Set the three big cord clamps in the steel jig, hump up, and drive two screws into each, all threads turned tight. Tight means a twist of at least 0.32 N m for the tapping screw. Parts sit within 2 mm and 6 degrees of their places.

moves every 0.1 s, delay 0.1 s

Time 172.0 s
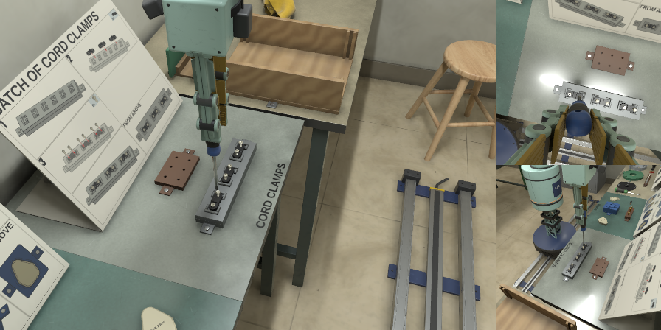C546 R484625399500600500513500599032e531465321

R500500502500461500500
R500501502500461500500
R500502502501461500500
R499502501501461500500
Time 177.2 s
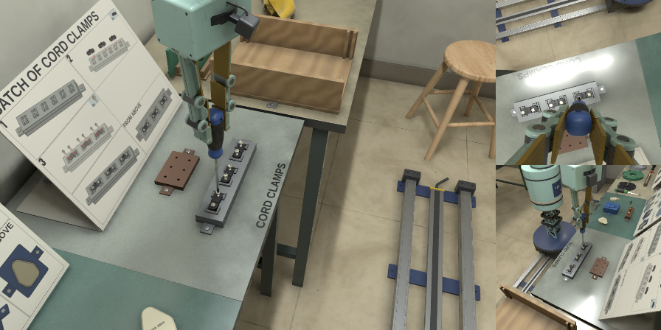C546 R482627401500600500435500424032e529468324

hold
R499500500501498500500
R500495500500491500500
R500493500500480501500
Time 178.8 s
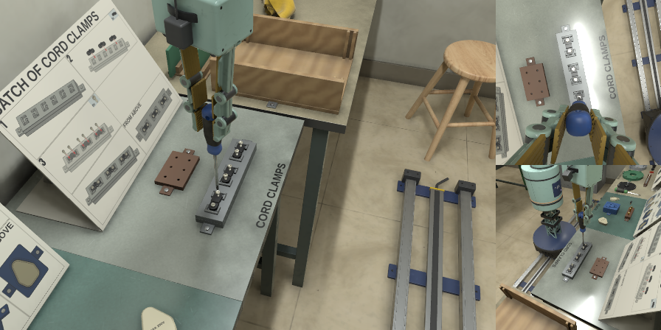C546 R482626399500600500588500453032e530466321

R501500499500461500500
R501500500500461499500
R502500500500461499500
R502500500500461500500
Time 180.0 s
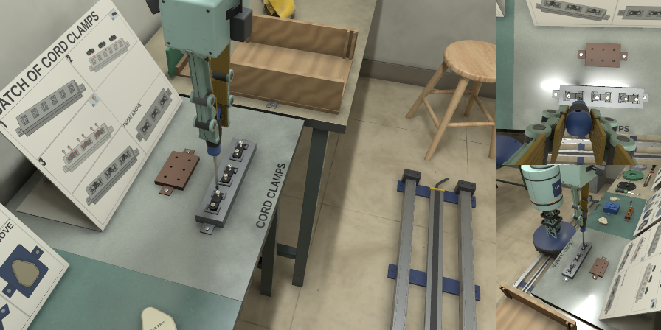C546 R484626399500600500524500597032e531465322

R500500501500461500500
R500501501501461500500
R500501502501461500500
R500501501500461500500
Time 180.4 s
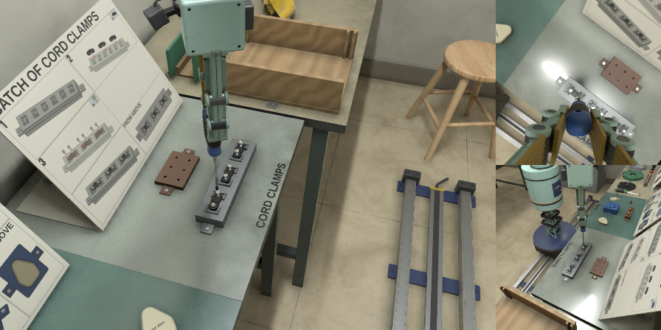C546 R484626400500600500465500594032e531466322

R500501501500461500500
R499502501500461500500
R499502501500467500500
R500505501
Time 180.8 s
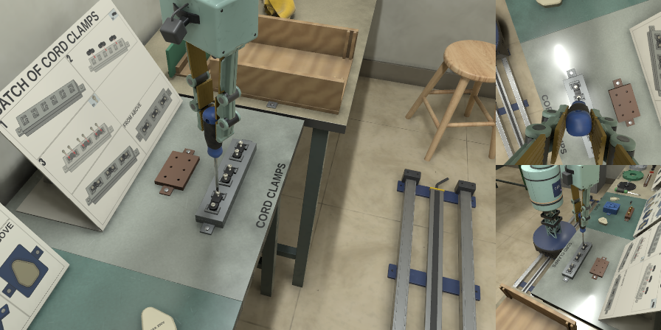C546 R484627401500600500418500558032e530467323

R501506500500504500500
R501504499501523500500
R500505499501536500500
R500505499500540500500
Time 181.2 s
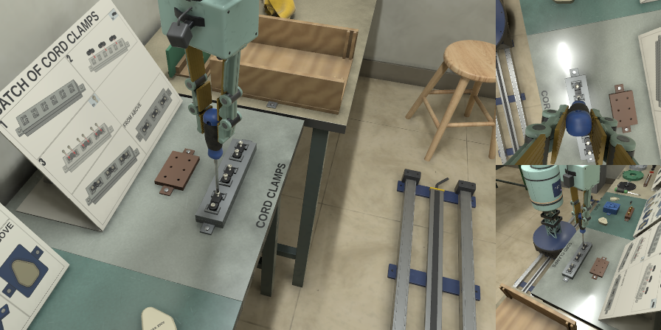C546 R484627400500600500428500569032e530467323

R500505499500541500500
R500505499500541501500
R500505498501541501500
R499505499500541500500
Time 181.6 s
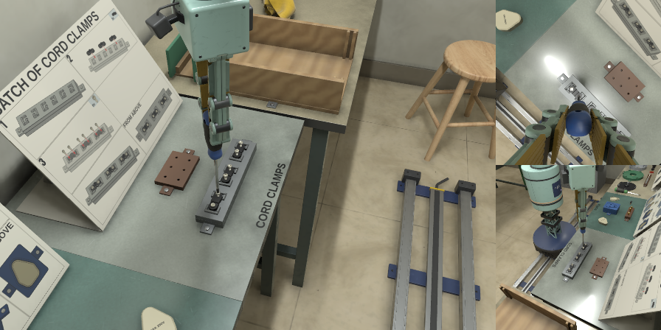C546 R484627400500600500480500598032e530466322

R499505499500542500500
R499505500500542500500
R499505499501541501500
R499505499501541500500
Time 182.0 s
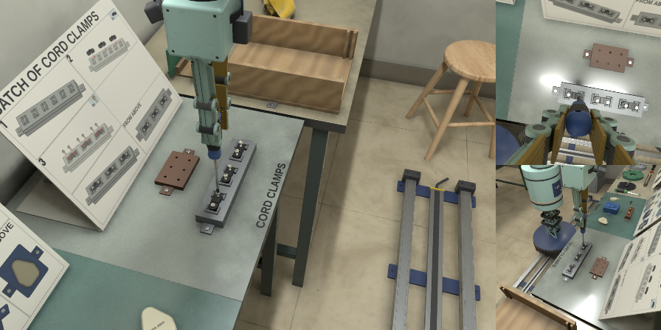C546 R484628399500600500540500592032e530466322

R499505499500542500500
R499505500500542500500
R499505500500541500500
R499505500500541500500
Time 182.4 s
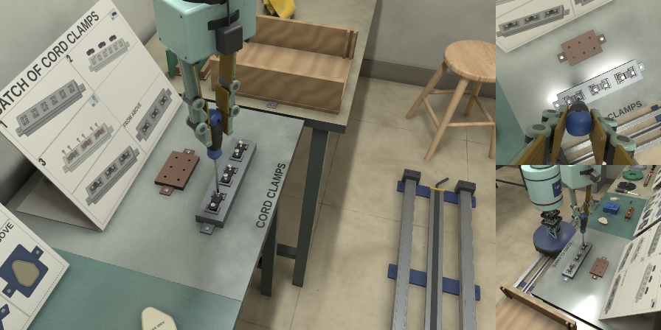C546 R483628399500600501585500553032e530466322

R499505500500542500500
R499505501500542501500
R499505501500541501500
R498505501500541500500
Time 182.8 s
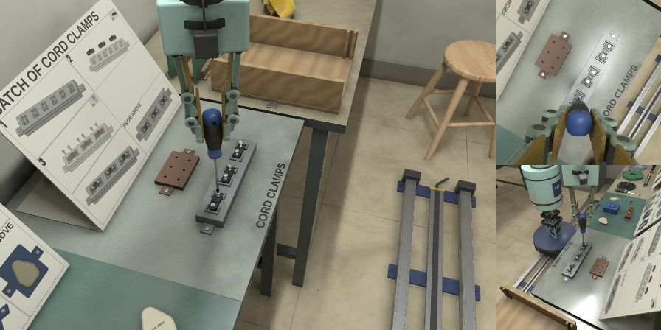C546 R483628399500600501600500502032e529466322

R498505501500541500500
R499505501500542501500
R500505501500542502500
R500505501500541501500
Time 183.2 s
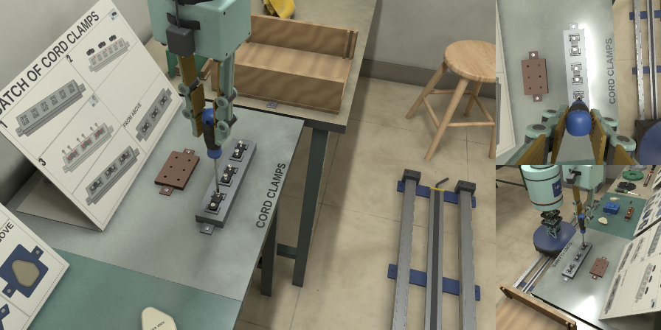C546 R482628399501600500578500438032e529467323

R499505502500541501500
R500505502500542501500
R500505502501542501500
R500505501501541501500
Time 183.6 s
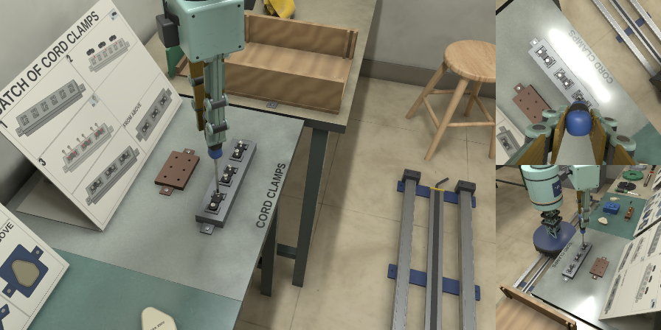C546 R482628400501600500529499404032e529468323

R500505501501541501500
R501505502501541501500
R501505502500542501500
R501505502501542501500
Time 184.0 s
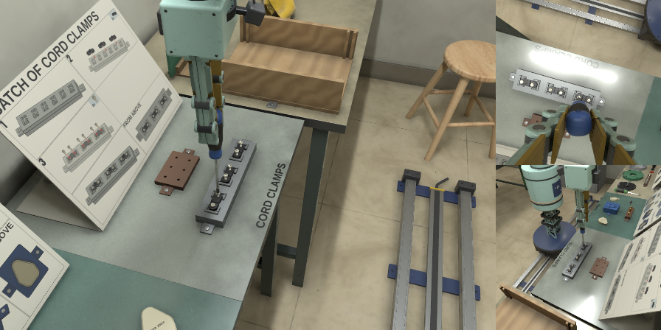C546 R482628401500600500469500405032e529468324

R501505501501535500500
R500505500501519500500
hold
hold
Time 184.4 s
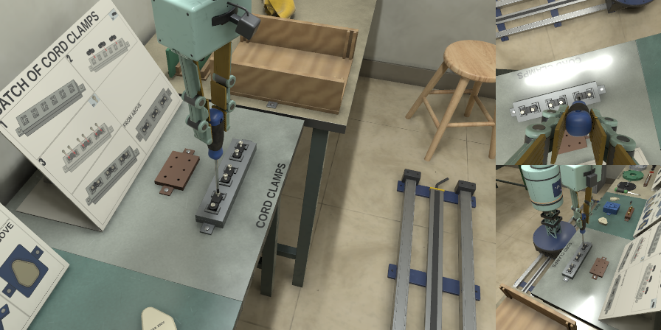C546 R482628401500600500435500424032e529468323

hold
R500499500500496500500
R500494500500488500500
R500493499500476500500
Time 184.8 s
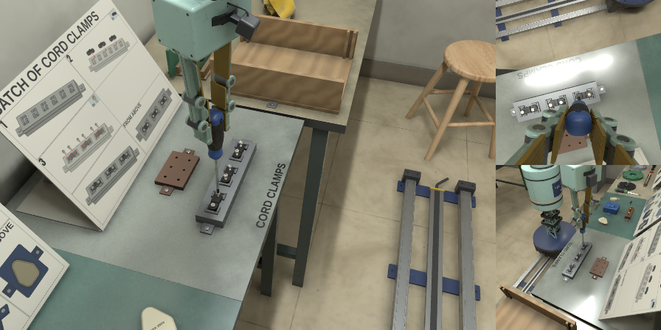C546 R482627401500600500440500420032e529467323

R499496499500465500500
R498500499500460500500
R499500499500460500500
R500499499500460500500
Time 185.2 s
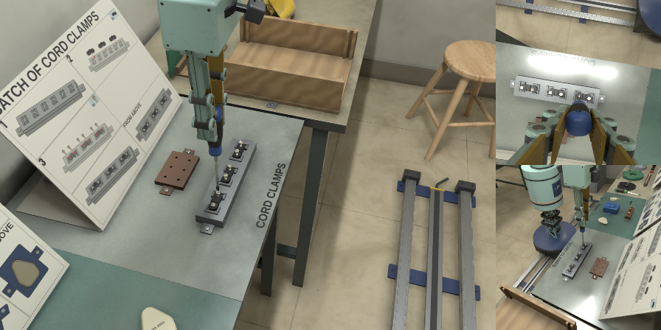C546 R482626400500600500489500401032e529467322

R500499499500460500500
R500500498500460500500
R501500498500460500500
R501500499500460500500
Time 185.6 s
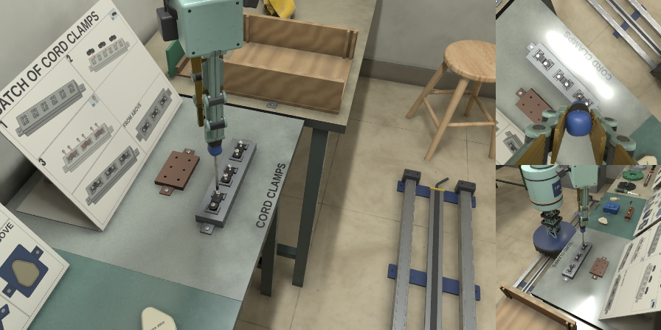C546 R482626400500600500548500412032e530466322

R501500499500460500500
R501500499500461499500
R501500499500461499500
R501500499500460499500
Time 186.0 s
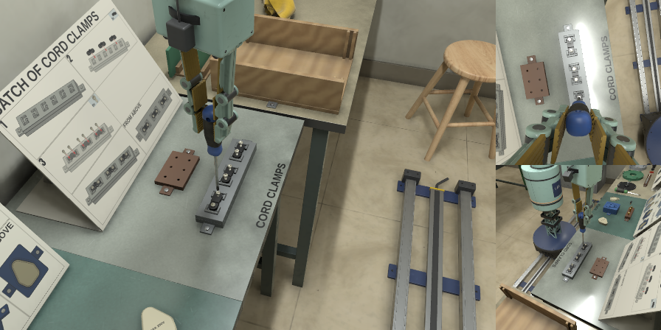C546 R482626399500600500586500450032e530466321

R501500499500460500500
R501499500500460500500
R502500500500461500500
R502500500499461500500
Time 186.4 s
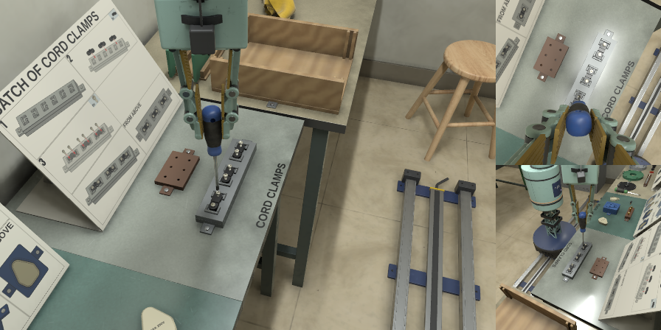C546 R483626399500600501599500517032e530465321

R501500501500461500500
R501500501500461500500
R501500500500461499500
R501499501500461500500
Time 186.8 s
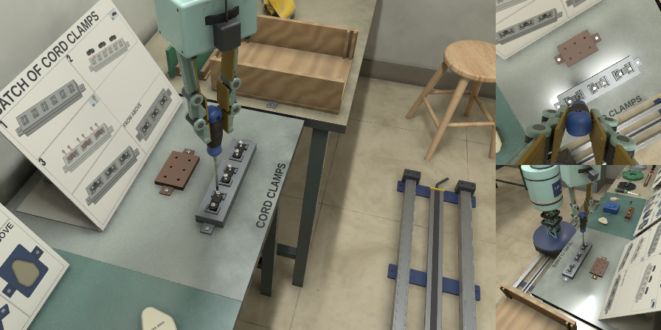C546 R483626399500600500572500569032e530466322

R501499501500461500500
R501500501500461500500
R500500501500461500500
R500500501500461500500
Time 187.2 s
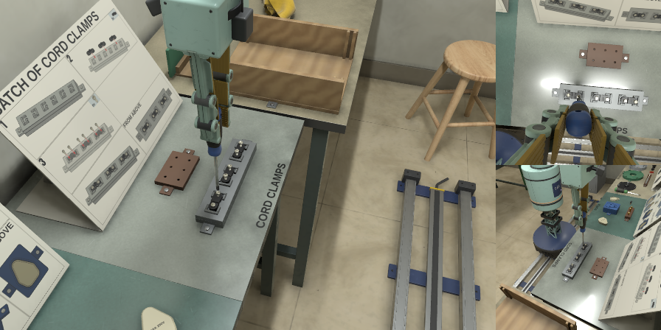C546 R484626400500600500520500598032e531466322

R500500501500461500500
R500501501501461500500
R500501502500461500500
R500501501500461500500
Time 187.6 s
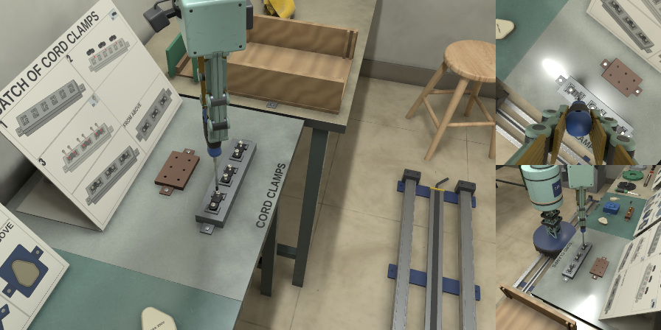C546 R484626400500600500460500592032e530466322

R500502501500461500500
R499501501500461500500
R499503501500472500500
R500506500500491500500
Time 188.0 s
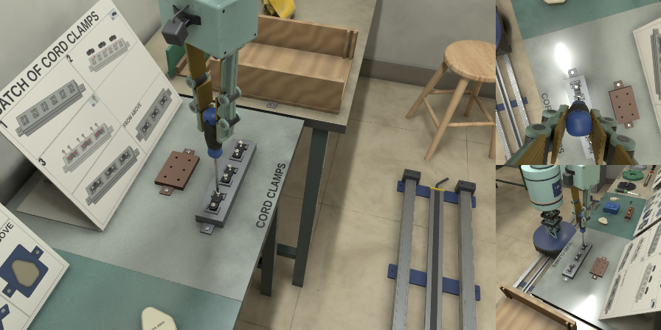C546 R484627401500600500419500559032e530467323

R501506500501511500500
R501505499501528500500
R501505499500537500500
R500505499500540500500
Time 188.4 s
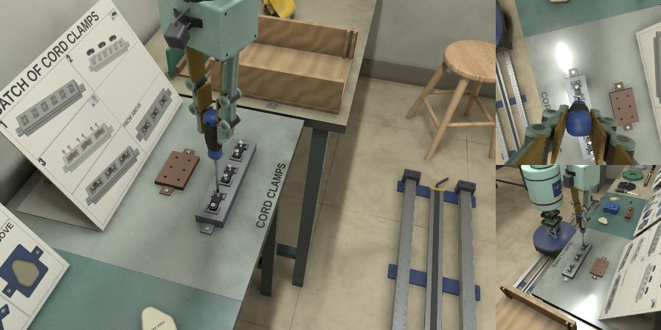C546 R484628400500600500431500572032e530467323

R500505499500541500500
R500505499501542501500
R500505499501541501500
R500505499500541500500
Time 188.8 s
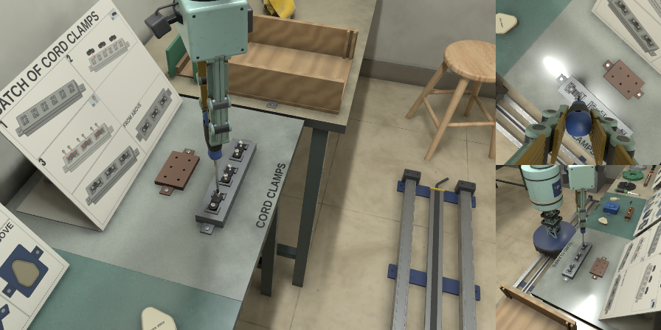C546 R484628400500600500485500599032e530466323

R499505500500542500500
R499505499500542500500
R499505499501541500500
R499505499501541500500
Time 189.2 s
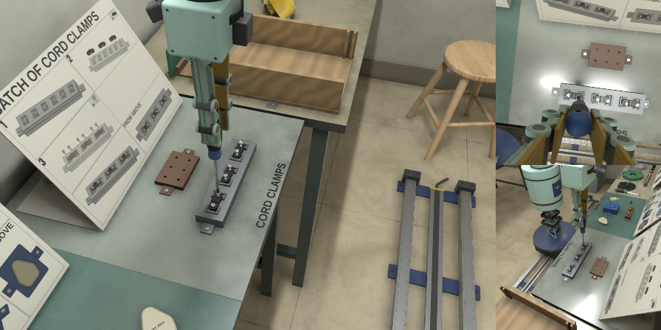C546 R484628399500600500544500590032e530466322

R499505500500541500500
R499505500500542500500
R499505500500542500500
R499505500501541500500
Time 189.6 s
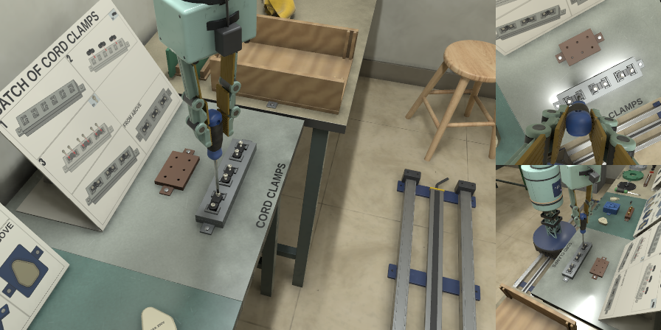C546 R483628399500600500588500548032e530466322

R499505501500541500500
R498505501500542500500
R499505501500542500500
R499505500500541500500
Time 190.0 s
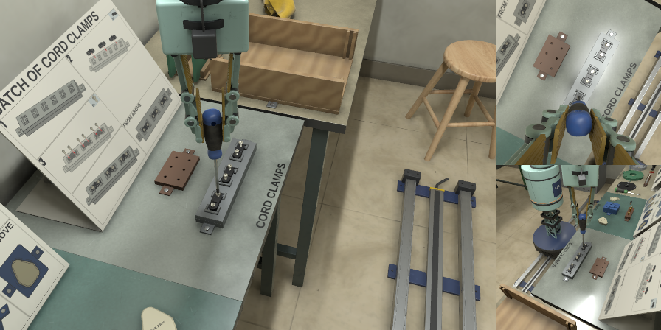C546 R482628399501600500599499489032e529467322

R499505501500541501500
R499505501500541501500
R499505501500541501500
R499505501500542501500
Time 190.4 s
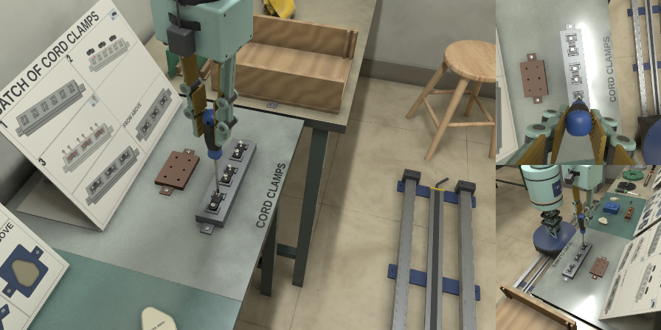C546 R482628399501600500576500435032e529467323

R500505502500542501500
R500505502500541501500
R500505502500541501500
R500505501501542501500
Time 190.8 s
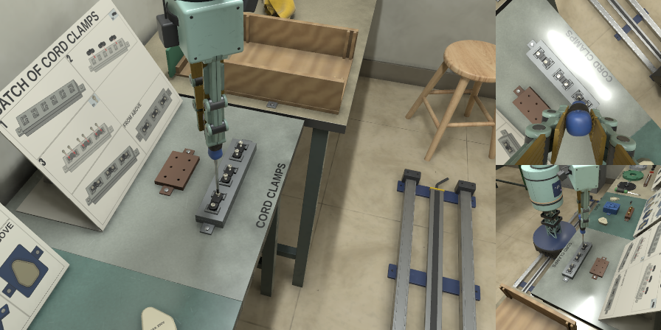C546 R482628400501600500524500403032e529468323

R500505501501542501500
R501505502500541501500
R501505502500541501500
R501505501500541501500
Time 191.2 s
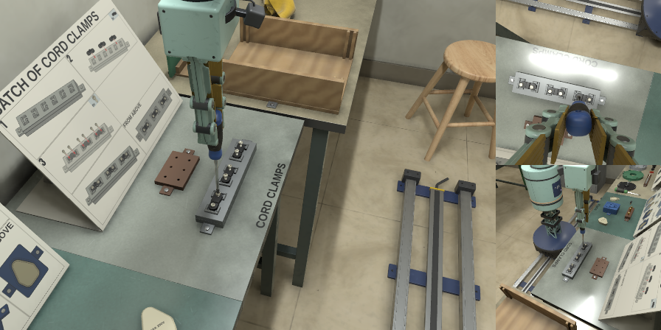C546 R482628401500600500465500407032e529468324

R500505500501531500500
R500505500500515500500
hold
hold
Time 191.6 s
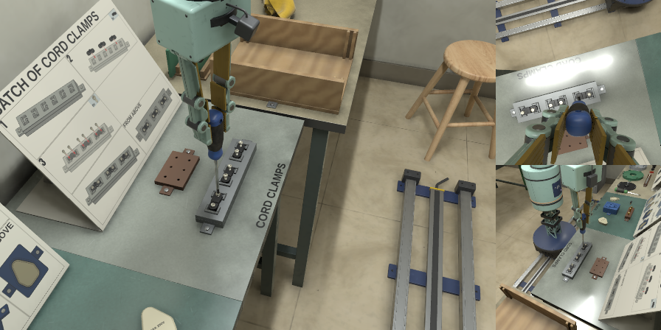C546 R482628401500600500435500424032e529468324

R500504500500500500500
R500499500500495500500
R500494500500488500500
R500493499500476500500
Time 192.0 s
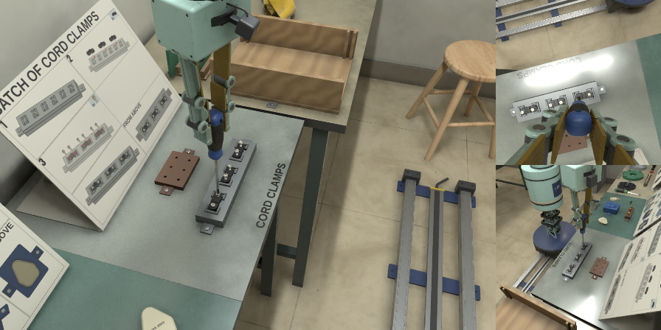C546 R482628401500600500438500422032e529468323

R499496499500465500500
R499500499500460500500
R499500499500460500500
R499500499500460500500
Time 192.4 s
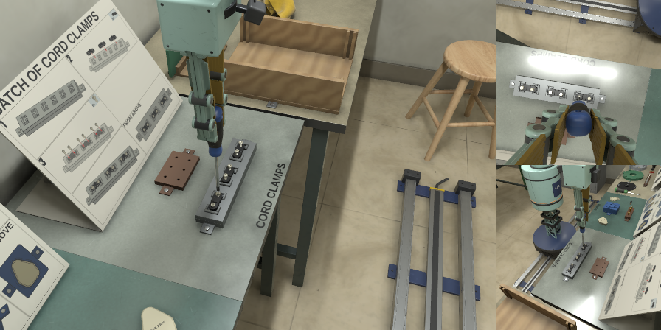C546 R482626400500600500489500401032e529467322

R500499498500460500500
R501499498500460500500
R501500498500460500500
R501500499500460500500
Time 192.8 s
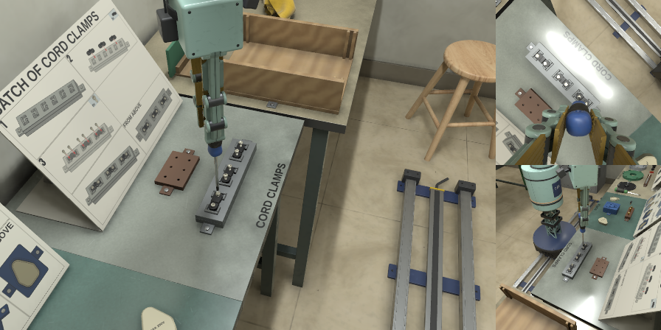C546 R482626400500600500542500409032e529466322

R501500499500461500500
R501500499500461500500
R500500499500461499500
R501499500500461499500
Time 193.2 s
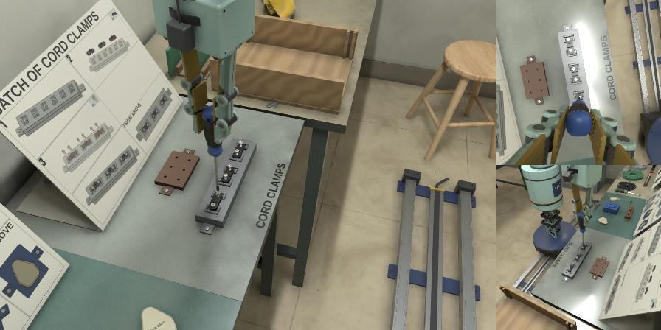C546 R482626399500600500586501449032e530466322

R501500500500461499500
R502500500500461500500
R501500500500461500500
R502499500500461500500
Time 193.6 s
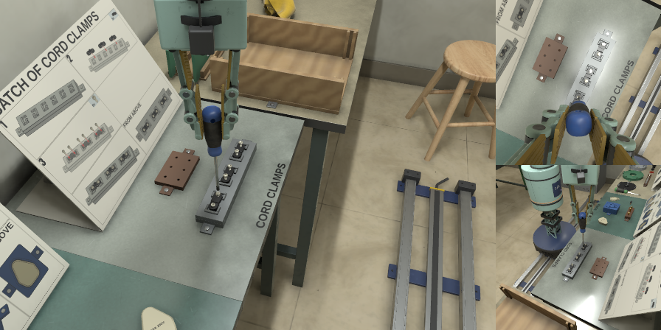C546 R483626399500600501599500515032e530466321

R501500500500461500500
R501500500500461500500
R501500501500461500500
R501500501500461499500
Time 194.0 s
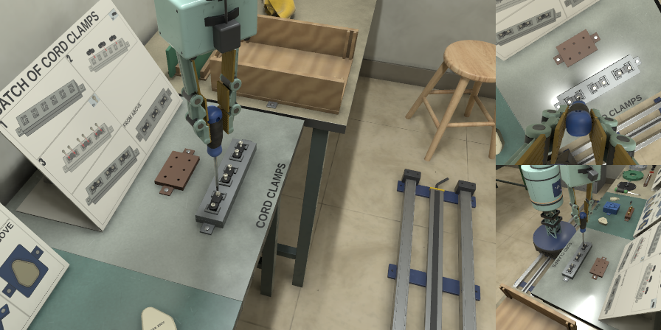C546 R483626399500600501573500568032e530465322

R501500501500461499500
R501500501500461500500
R501499501500461500500
R500499501500461500500
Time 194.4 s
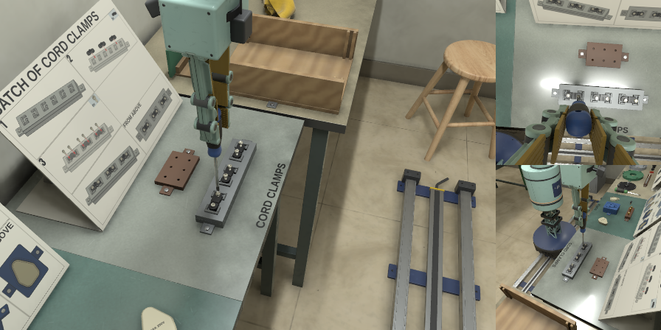C546 R484626400500600500521500598032e531466322

R500500501500461500500
R500501502500461500500
R500501502500461500500
R500501501500461500500
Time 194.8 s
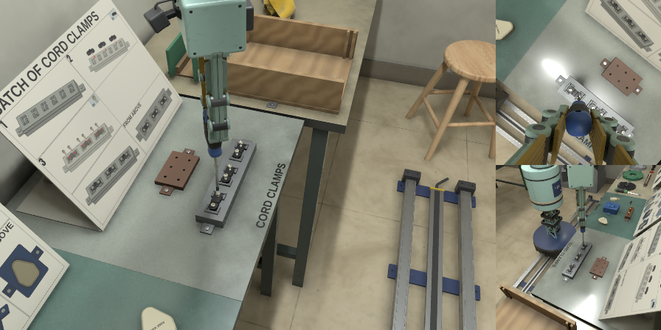C546 R484626400500600500462500592032e530466322

R499502501500460500500
R499502501500460500500
R499503501500471500500
R500506500500490500500
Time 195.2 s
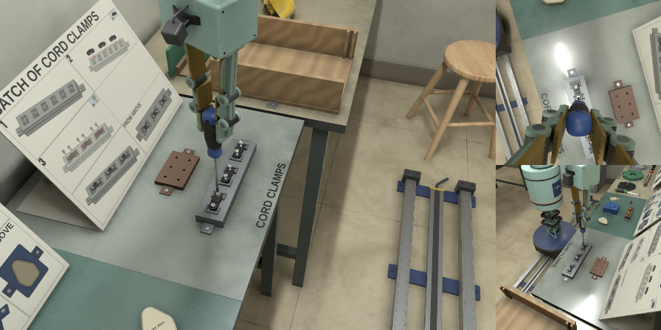C546 R484627401500600500417500555032e530467323

R500506499501510500500
R501504499501528500500
R501505499500538500500
R500505500500540501500
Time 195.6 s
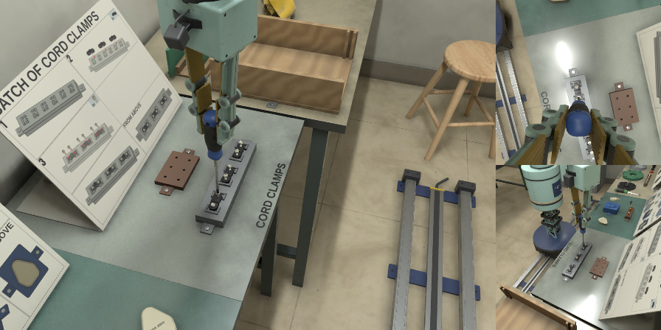C546 R484628400500600501431500572032e530467323

R500505499500541501500
R500505498501542501500
R500505499501541500500
R499505499500541500500
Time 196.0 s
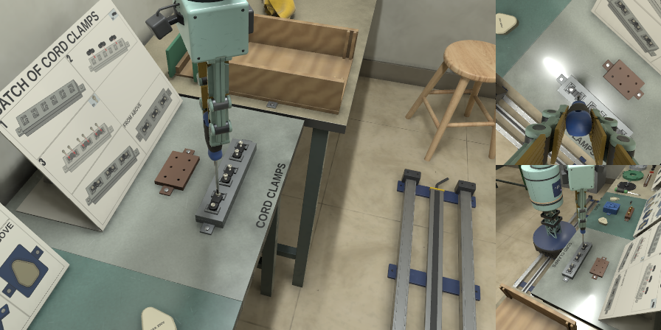C546 R484628400500600501484499599032e530467323

R499505500500542500500
R500505499500542501500
R500505499500541501500
R499505499500541500500
